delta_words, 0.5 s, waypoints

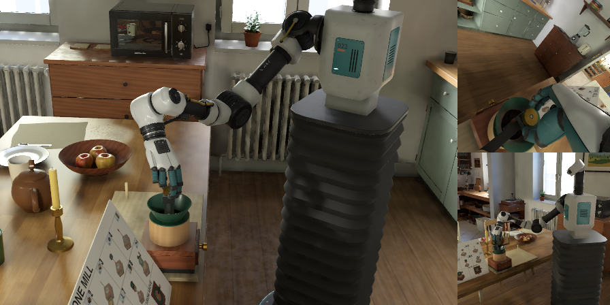R -130 665 1215, 0 100 -1, 51 -1 -86, 41, tips 15 19 124, 24 75 126, 6 75 125, -10 40 66, -22 39 59. Base. Camera 902, 2 41 91, 100 -4 0

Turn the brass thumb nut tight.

R up 1 away 1 cw 1 close 15t500509500i500494500m500490500r500500500l500500500 B500500500
